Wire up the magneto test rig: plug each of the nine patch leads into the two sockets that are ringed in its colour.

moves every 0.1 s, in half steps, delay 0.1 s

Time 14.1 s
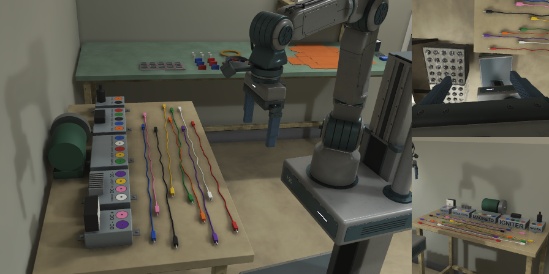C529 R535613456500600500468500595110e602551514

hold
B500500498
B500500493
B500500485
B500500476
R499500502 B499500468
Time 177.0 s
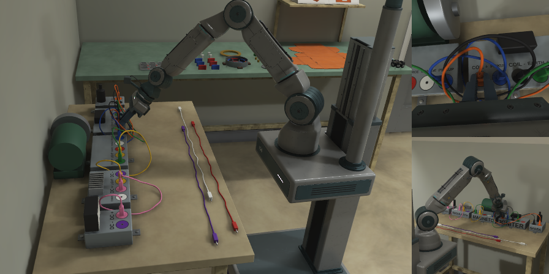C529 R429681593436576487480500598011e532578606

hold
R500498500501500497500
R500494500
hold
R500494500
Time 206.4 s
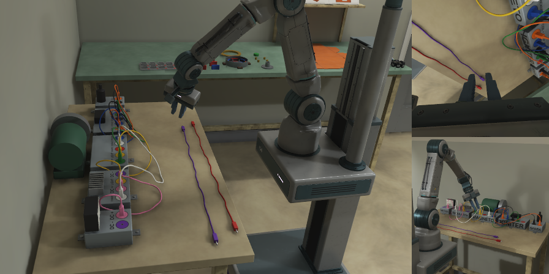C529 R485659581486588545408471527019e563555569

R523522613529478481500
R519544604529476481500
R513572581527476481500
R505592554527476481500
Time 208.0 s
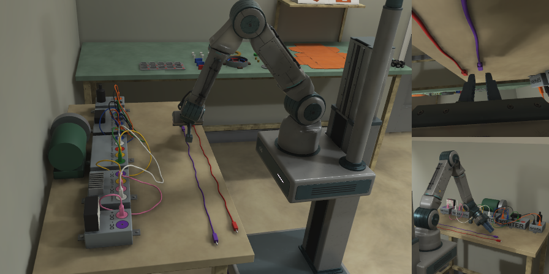C529 R488690614487564576402500483019e532573562

R498524518
R499518513
R498510507
R500506504
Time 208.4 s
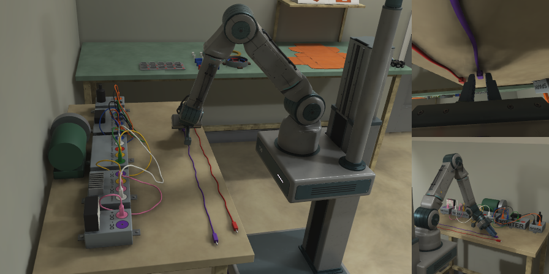C529 R488695618487565575402500483019e528576563

R499506503
R500506500
hold
R500504500500500500500
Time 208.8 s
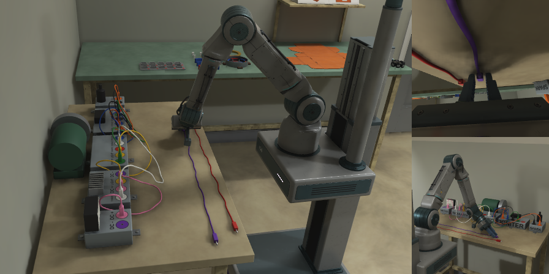C529 R488695618487564575401500483019e528577563

R500504500500500500481
hold
hold
hold
hold
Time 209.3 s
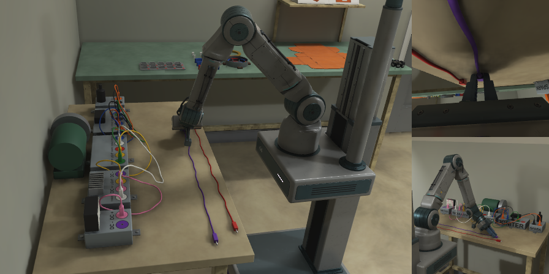C529 R488695618487564576401500483011e528577563

hold
R498492494493504505500
R500474487486510509500
R506446476480518514500
R510424469475522518500
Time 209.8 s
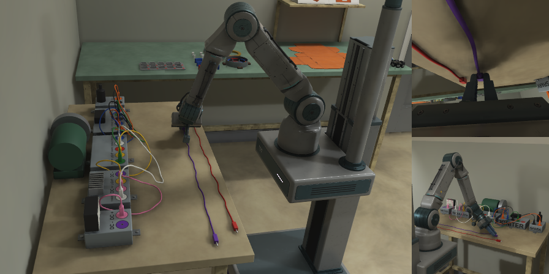C529 R488690616488569571401493490011e534571565

R508410465471524519500
R508404465471524519500
R506404464473524519500
R502406459473524519500
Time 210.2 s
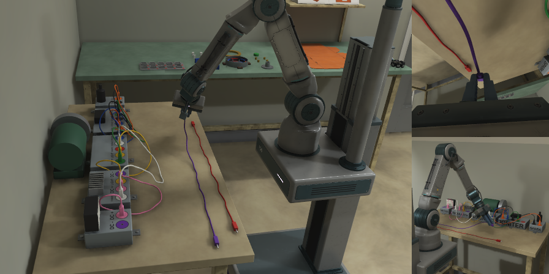C529 R490671608488581558403479510011e555558572

R489418447473524519500
R480434433473524519500
R465458417473522519500
R459478411473522519500
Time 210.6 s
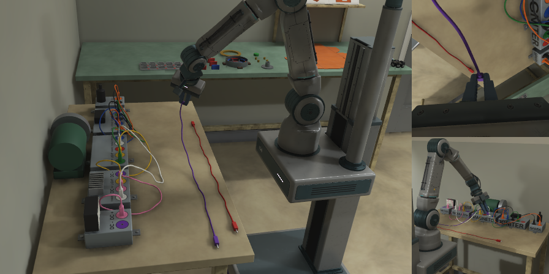C529 R486657595485589543410470530011e566554573

R453494408473524519500
R452500409471524519500
R453500407471522519500
R453500408471522519500
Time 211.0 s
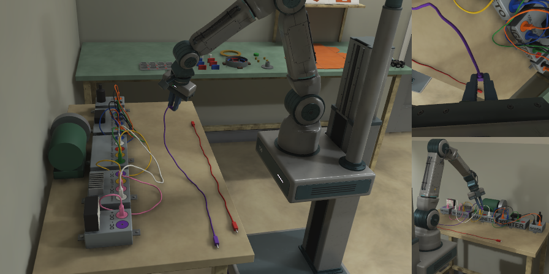C529 R476656576479594528421467551011e563555571

R453500407471524519500
R451502407473524519500
R452500409473524520500
R453500408472522521500
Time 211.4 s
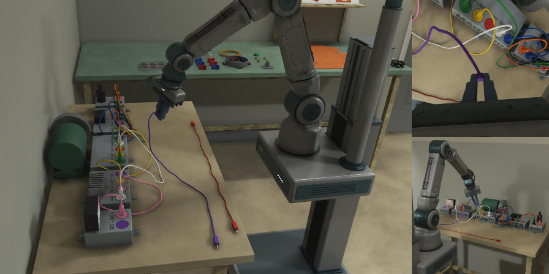C529 R467656557470594514436469570011e558557567

R453500408472522521500
R451500407473522519500
R451500407473522519500
R453502408472524521500
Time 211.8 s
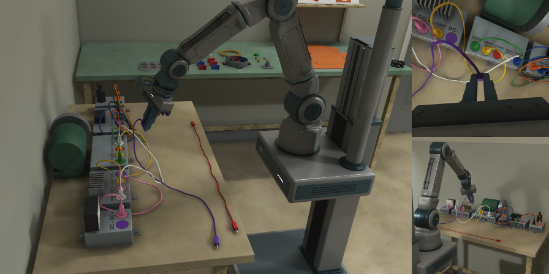C529 R457656537459591501452477585011e554559562

R452510411472524521500
R454524415473522519500
R458548432473522519500
R467568452473522520500
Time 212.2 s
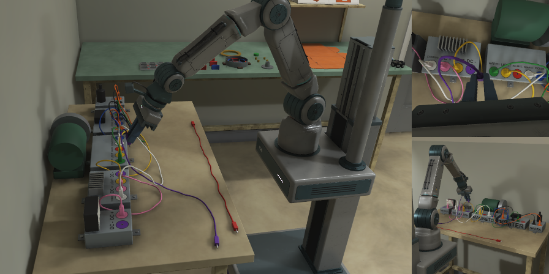C529 R447661520446584492470490595011e548564553

R478572474476520517500
R485564488481514513500
R492546501490508508500
R496528501
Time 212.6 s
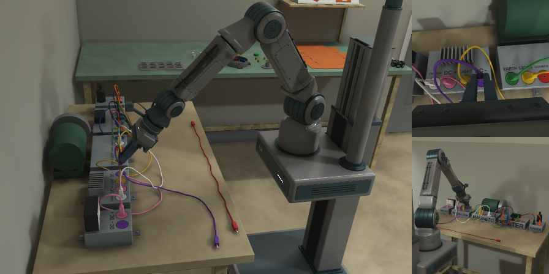C529 R444674517437577487481500598011e544571542

R500512500
R501506502
hold
hold
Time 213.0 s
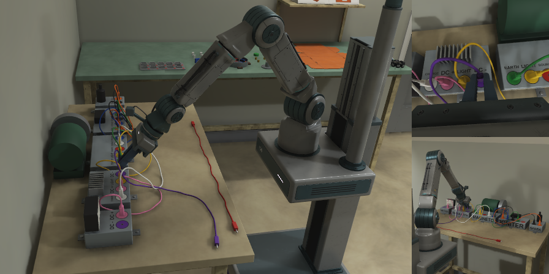C529 R444676517437577488481500598011e543572541

hold
R500502500
R500506500
R500510500
R501512502
R501512502
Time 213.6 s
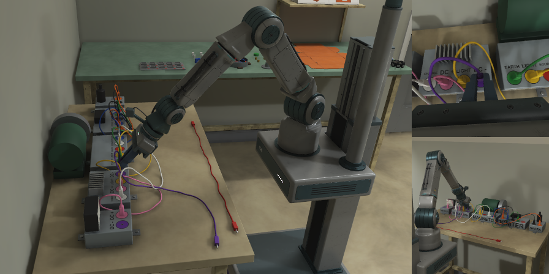C529 R444677517437577488481500598011e543572540

R500512500
R499516503
R499514503
R499514503
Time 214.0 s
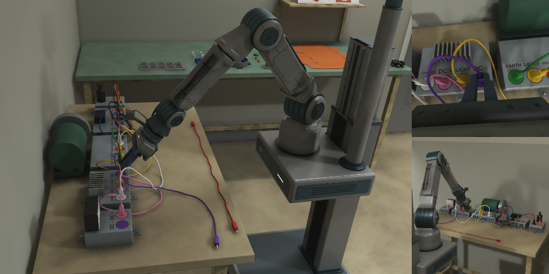C529 R444679517437576487481500598011e542573539

R499516503
R499520503
R499522503
R499522503
